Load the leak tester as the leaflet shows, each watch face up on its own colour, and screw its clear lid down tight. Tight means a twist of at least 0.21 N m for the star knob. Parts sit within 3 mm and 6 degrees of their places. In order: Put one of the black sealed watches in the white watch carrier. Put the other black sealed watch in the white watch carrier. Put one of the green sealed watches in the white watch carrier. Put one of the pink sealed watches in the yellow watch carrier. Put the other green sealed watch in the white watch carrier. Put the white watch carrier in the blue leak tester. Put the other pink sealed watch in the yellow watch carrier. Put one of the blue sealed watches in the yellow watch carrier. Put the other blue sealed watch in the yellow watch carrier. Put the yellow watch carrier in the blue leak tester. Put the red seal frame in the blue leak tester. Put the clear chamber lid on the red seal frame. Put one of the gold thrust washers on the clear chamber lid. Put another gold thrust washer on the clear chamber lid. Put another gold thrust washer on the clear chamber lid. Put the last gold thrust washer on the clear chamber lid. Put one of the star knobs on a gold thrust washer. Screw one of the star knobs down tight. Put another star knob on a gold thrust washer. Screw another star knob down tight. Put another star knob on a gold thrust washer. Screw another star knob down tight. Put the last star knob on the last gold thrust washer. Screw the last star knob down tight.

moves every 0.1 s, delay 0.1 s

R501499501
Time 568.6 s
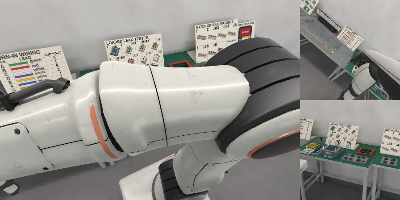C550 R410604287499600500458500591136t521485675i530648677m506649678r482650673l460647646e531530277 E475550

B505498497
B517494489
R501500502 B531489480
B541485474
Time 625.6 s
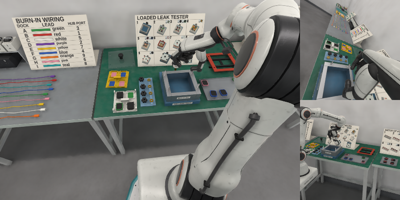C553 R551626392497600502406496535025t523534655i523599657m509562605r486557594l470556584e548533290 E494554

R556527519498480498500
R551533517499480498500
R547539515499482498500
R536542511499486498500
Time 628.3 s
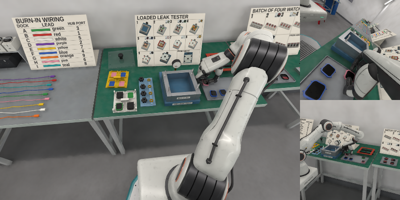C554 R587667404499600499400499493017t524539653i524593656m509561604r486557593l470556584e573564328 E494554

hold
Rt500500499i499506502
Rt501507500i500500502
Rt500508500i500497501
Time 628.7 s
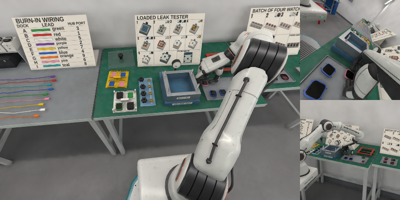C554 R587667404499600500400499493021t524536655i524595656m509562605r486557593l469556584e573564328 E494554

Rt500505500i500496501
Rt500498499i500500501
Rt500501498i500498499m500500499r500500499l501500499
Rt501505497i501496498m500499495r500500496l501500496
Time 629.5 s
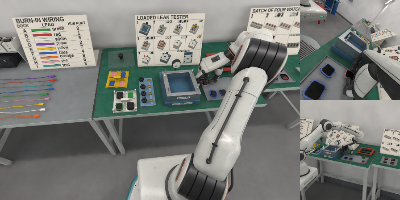C554 R587666404499600500400499493015t524540655i525591655m509561599r486557589l470557579e573564328 E494554

Rm500501498r500502498
R499501498
R499495498
R498486498
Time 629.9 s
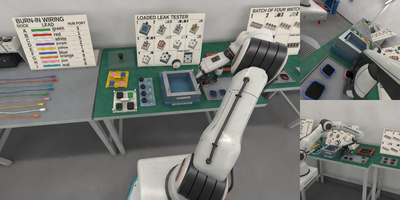C554 R587666404499600500400499493015t524540654i525591655m509562596r486558586l470557577e573564328 E494554

R495474497t500504499i500497500
R491465495i500497499m500500499r500501499
R500500499500500500500t500504499i500497499m500500498r500501498l500500499
Rt501504499i501496499m500500498r500501497l500501498
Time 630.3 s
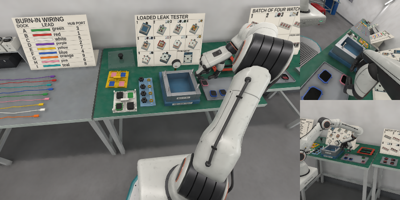C553 R585656403500600501400500493009t524545653i525587655m509562596r486559585l470557577e571559325 E494554

Rt501504499m500501497
Rt501504500i501496500m500501497r499501497l501501498
Rt500504499i500496499m500501497r499501497l501501498
Rt500504499i500496499m500500498l500501498
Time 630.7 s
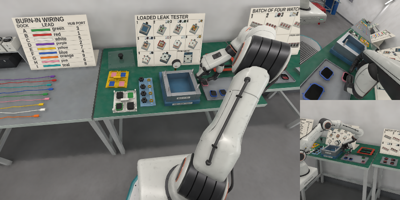C554 R586661404500600500400500493002t525550652i526583654m509563592r486560582l469558575e572561326 E494554

R499500499t500504499i500496499m500500498r500501498
Rt499499503i499501503m500498515r500497513l501496511
Rt499501503i499499503
Rt500502502i500498502
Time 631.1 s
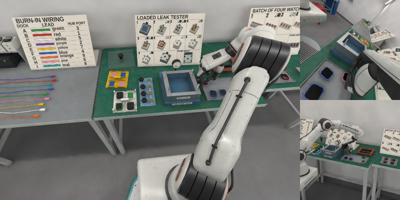C554 R586661404500600500400500493000t525552653i526580655m509561599r486557588l470556580e572561326 E494554

Rt500504501i500496501r500500503
Rt500499500i500502500
R503499499t500492500i499509500
R507499500501500501500t500486500i499514499
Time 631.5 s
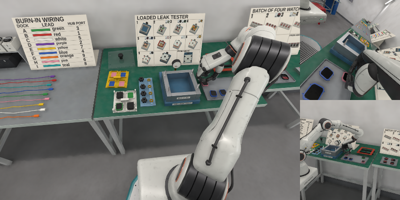C554 R587661404500600500400500493000t524552654i526582657m509562606r486557594l470555584e572561326 E494554

R507500500t499483503i498516500
Rt499485503i498515502
R500499499t499489502i498510502
Rt499495500
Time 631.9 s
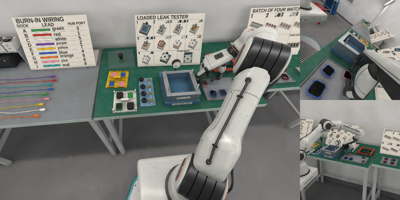C554 R588661404499600500400499493025t524534657i524600658m509562606r486557594l470555584e573562327 E494554

hold
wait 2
R498499498
hold
hold
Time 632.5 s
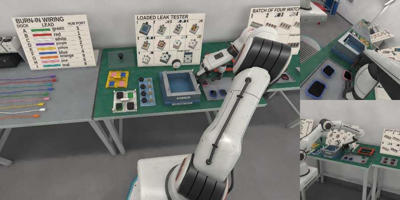C554 R588661404499600500400499493030t523531657i523602658m509562606r486557594l470555584e573562327 E494554

hold
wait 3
R500504499500499500500
R501509499499498500500
R501511499499498500500
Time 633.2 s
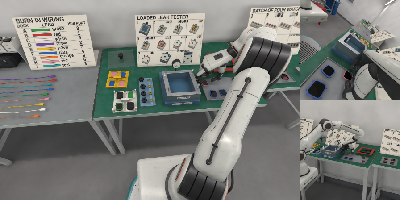C554 R588663404499600500400499492030t523531657i523602658m509562606r486557594l470555584e573562327 E494554

R500509499500498500500
R499507499
R500504500
R502501499
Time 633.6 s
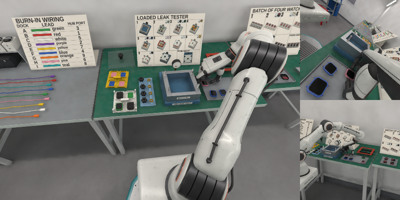C554 R588667404499600499401499490030t523531657i523602658m509562606r486557594l470555584e574565329 E494554

R504500499
R507500500
R510500500
R511500500i500496499
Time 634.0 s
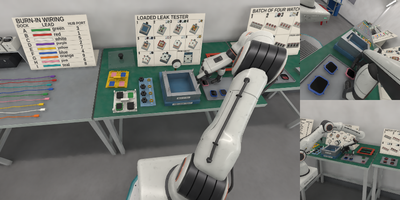C554 R590667404498600500401498490031t523531657i522605659m509562606r486557594l470555584e575566329 E494554

R511500499i501496499
R511500500i501495499
R510500500
R508500500
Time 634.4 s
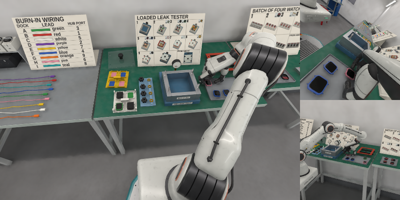C554 R595667404498600500401498490030t523531657i523603658m509562606r486557594l470555584e577568330 E494554

R506499499i500496500
R503497499
R499494499i500496499
R496489499
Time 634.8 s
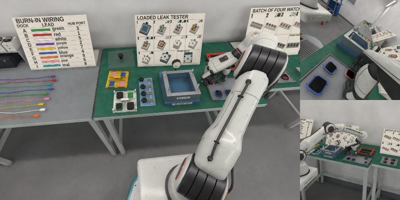C554 R597666404499600499401498490029t523531657i523601659m509562606r486557594l470555584e578570330 E494554

R494484499i500500499
R495485499i499502501
R496489499i499503501
R498494499
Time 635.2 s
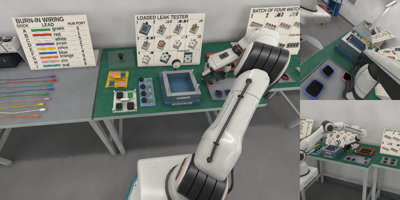C554 R595661404499600500401499490029t523531657i523601658m509562606r486557594l470555584e577567329 E494554

Ri500501500
hold
hold
hold
hold
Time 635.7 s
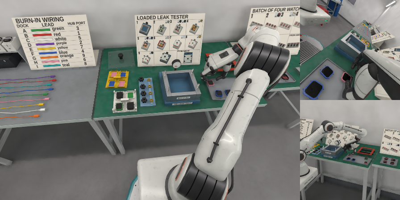C554 R595660404499600500401499490030t523531657i523602658m509562606r486557594l470555584e577566328 E494554

hold
R499496499500503500500
R499493499500506500500t501505499i501495499m500500498r500500498l500501499
R500492499500510500500t501502498i501498498m499500500r501500500l500501500
R500494499500514500500t500503499i500497499m499500500r500500499
R499495499501518500500t501509496i501491496m500500496r500501497l501500497
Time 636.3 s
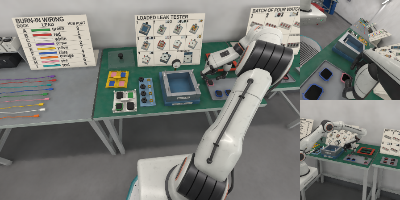C554 R595658404499600499400499499025t523534656i524599657m509562605r486557593l469556584e576564326 E494554

R498495499501521500500t500498500i500499499m500500501r500500501l501499501
R499495499501524500500t500498500i500502500m500500502
R499496499501525499500l500500502
R499497499501526499500
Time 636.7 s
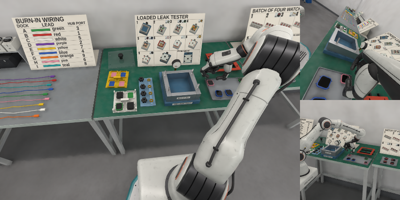C554 R595657404498600499404499530023t524535655i524597656m509561605r486557594l470555584e575556320 E494554

R499497499501525499500
R499498499502525499500
R499498499502525499500
R499499499501526500500
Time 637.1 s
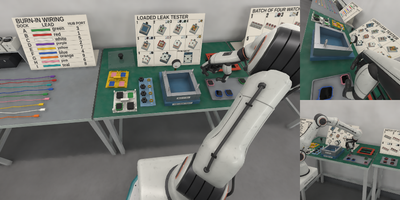C554 R595656405499600500423499564024t523535655i524598656m509562606r486557594l470556585e570548311 E494554

R499500499501525499500
R499502499501525499500
R499502499501525499500
R499503499501523499500
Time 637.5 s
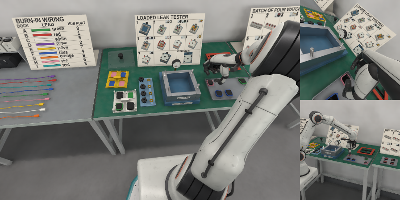C553 R595657405498600500453499588024t523535655i524598656m509562606r486557594l470556585e565542304 E494554

R498503499501521498500
R499503500501517498500
R499503500501513499500
R499505499500509499500
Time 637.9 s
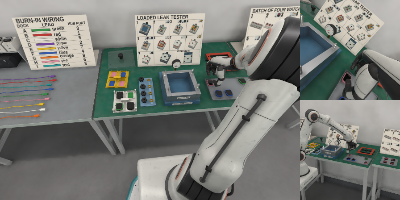C553 R595658405499600501486499599024t523535655i524598656m509562606r486557594l470556585e559538299 E494554

R499507499500506499500
hold
R499501499
hold
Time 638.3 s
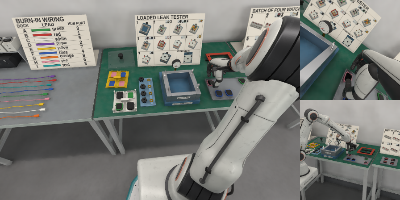C553 R594661405499600501493499600024t523535655i524598656m509562606r486557594l470556585e558537299 E494554

hold
hold
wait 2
R501504499
R501508499500501500500
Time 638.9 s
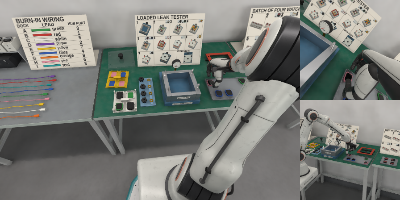C553 R594661405500600501493499600024t523535655i524598656m509562606r486557594l470556585e558537299 E494554

R501510499
R500508499
R500506499
R500503500
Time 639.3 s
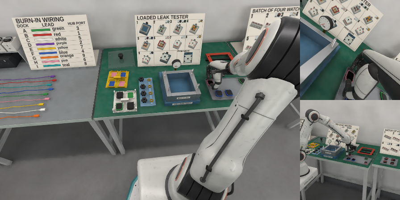C553 R595665405500600501494499600024t523535655i524598656m509562606r486557594l470556585e560539301 E494554

hold
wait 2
Rt501508500i500495500
hold
hold
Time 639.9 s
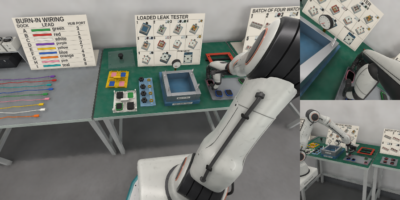C553 R595666405500600501494499600022t524536655i524597656m509562606r486557594l470556585e560539301 E494554

R500500499t500500499i500499499
Rt500502498i501495498m500500497r500500497l500500498
Rt500505497i501493497m500499495r500500496l501500496
Rt500507498i501493498r500500496l501501496
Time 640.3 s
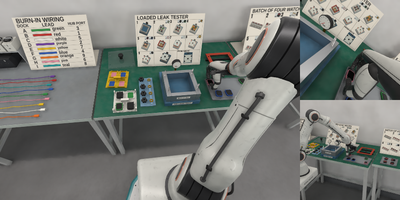C553 R595666405500600501494499600019t524538655i524596656m509562605r486557593l470556584e560539301 E494554

Ri501493498m500500495r500500496l501501496
Rm501500495r500500496l501501496
Rt501507498m501500496r500500496
Rm500500496r499501496l500501497
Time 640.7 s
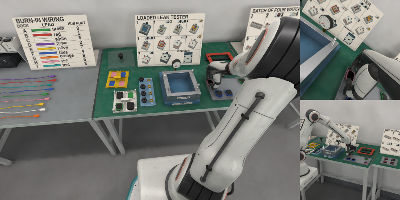C553 R595666405500600501494499600019t524538655i524596656m509561598r486557588l470557579e560539301 E494554

R499496499m500500496r499501496l500501497
R499488499m500500496r500501496l500501497
R497478500t501505499i501495499m500501496r500501497l500501497
R494469500t500503499i500497499r500502498
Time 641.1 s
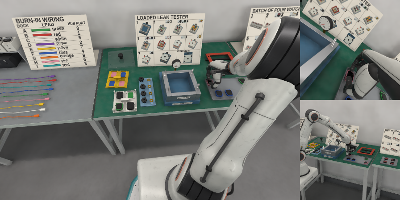C554 R595664405500600501494499600009t525544653i525589654m509561593r486558583l470558575e559538300 E494554

R500500499t500496502i500501502m500501514r500499512l500497511
Rt500500502i500499503
Rt500502502i500498502
Rt499505500i500496500
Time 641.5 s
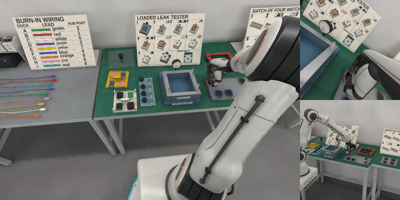C554 R594662405500600501494499600010t525544654i525588656m509561603r486557591l469555583e558538299 E494554

Rt499505500i500495500
Rt500504500i501495500
Ri500495500
Rt500503500i500495500
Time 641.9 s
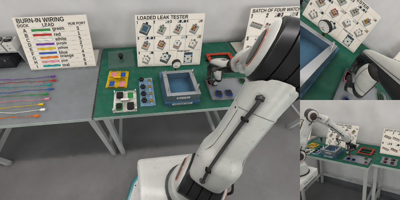C553 R595661405500600501494499600001t524550655i526583657m509562605r486557594l469555585e558538299 E494554

Rt500503500i500495500
Rt500504500i501495500
Rt500504500i501495500
R500500499t500495500i499508500
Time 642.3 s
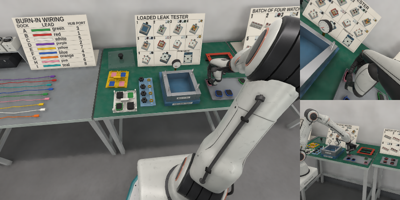C553 R595661405500600501494499600000t524554655i526577657m509562605r486557594l469555585e558538299 E494554

R502502498501498500500t500488500i498515499
R503504498t500483500i498515499
R502505498500499500500t499484502i498516500
R500506499t499489502
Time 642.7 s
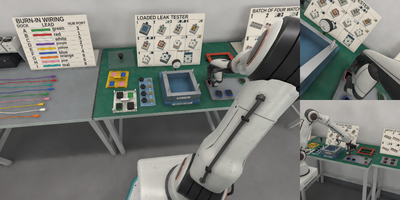C553 R595662404500600502492498600011t524544655i525589656m509562606r486557594l469555585e559538299 E494554

R500506500t499494501
R499505500t500498499
R499503499t500500498
R499502499
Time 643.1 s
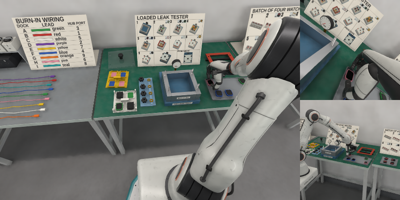C553 R595665404500600501492499600027t523533656i524600657m509562606r486557594l469555585e560539301 E494554

R500501499
hold
hold
hold
hold
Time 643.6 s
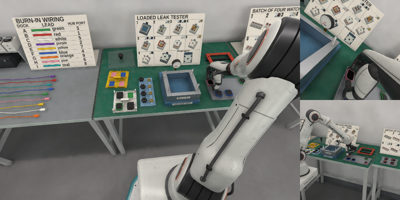C553 R595666404500600502492498600027t523533655i524600657m509562606r486557594l469555585e560539301 E494554

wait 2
R500499497
R500499495
R500499492
R500499490
R500499491
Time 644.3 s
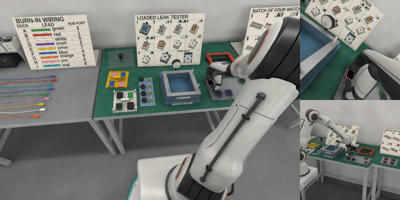C553 R596666403500600502492498600027t523533655i524600657m509562606r486557594l469555585e560538300 E494554

R500499494
R500498497
R500495500
R500490501
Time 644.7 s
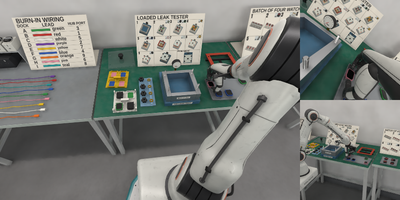C553 R596666400500600502492498600027t523533655i524600657m509562606r486557594l469555585e560538298 E494554

R500487501
R500488501
R499491501
R499495500
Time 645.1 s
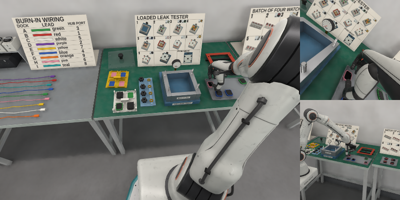C553 R596661401500600502492498600027t523533655i524600657m509562606r486557594l469555585e558537297 E494554

hold
hold
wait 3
R499505501500501500500
R498511502500502500500
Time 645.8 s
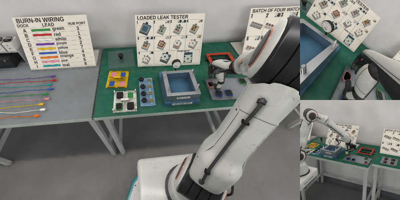C553 R596660401500600502492498600027t523533655i524600657m509562606r486557594l469555585e558537296 E494554

R498513502500502500500
R499510501
R499507500
R499505500
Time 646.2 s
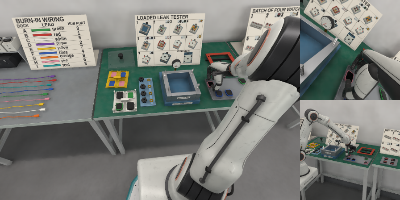C553 R595665402500600501494499600027t523533655i524600657m509562606r486557594l469555585e559538299 E494554

hold
hold
R500499499
R500499499500501500500
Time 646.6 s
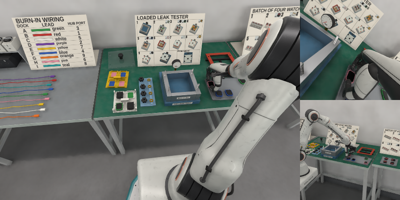C553 R595667402500600501494499600027t523533655i524600657m509562606r486557594l469555585e560538300 E494554

hold
hold
hold
Rt500504500i500497500
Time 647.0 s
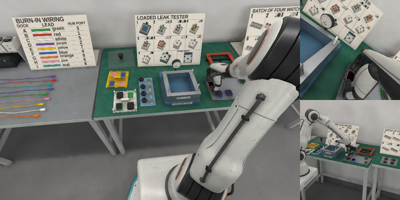C553 R595667402500600501495499600027t523533655i524600657m509562606r486557594l469555585e560538300 E494554

Rt501507500i501495500
Rt501506500i501495500
Rt500501500i500498500
Rt500501499i500497499m500499499r500500499l501500499
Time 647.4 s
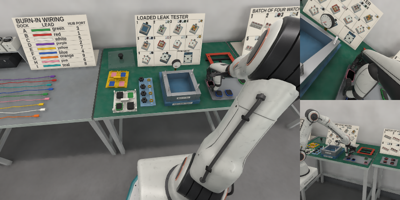C553 R595667402500600501495499600021t524538655i524597657m509562606r486557594l469555585e560538300 E494554

Rt500504498i500495497m500499495r500500496l501501496
Rt501506498i501493497
Rm500500495r500500496l501501496
Rt501508498i501492498m500500495r500500496l501501496
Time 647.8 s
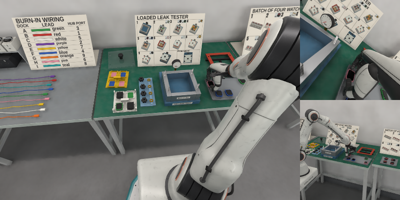C553 R595667402500600501495499600020t524537655i524596656m509561601r486557590l470556581e560538300 E494554

Rr500500496
Rm500500496r499501496l500501497
R500499499m500500496r499501496l500501497
R499492499
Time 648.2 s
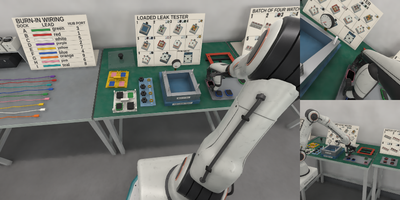C553 R595667402500600501495499600020t524537655i524595657m509562596r486557585l470557577e560538300 E494554

R498483499t501508497m500500496r500501496l500501497
R495473500
R491465501m500501497r500502498l500501498
R482458502
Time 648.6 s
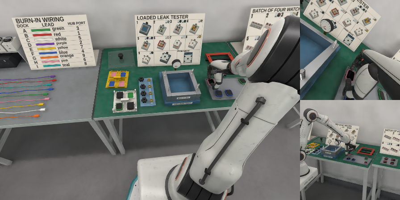C553 R594660402500600502495498600020t524537655i524595657m509562591r486558581l469559573e557536296 E494554

R472455504m500502499r499502499
R460456506499500500500
R452460507499501500500
R446466508
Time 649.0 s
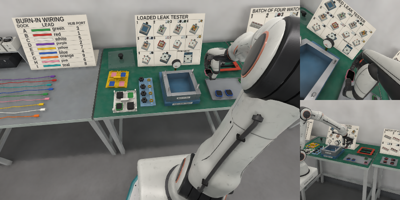C553 R582642404500600502496498600021t524537655i524595657m509564589r486560580l469559573e549532287 E494554

R443471508
R441476509500501500500
R439480509
R438486509
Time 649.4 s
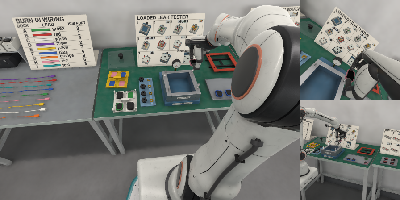C553 R558629408501600502497498600021t524537655i524595657m509564589r485560580l469559573e542530279 E494554

R437489510
R437492510500501501500
R438495509
R437497510500501501500
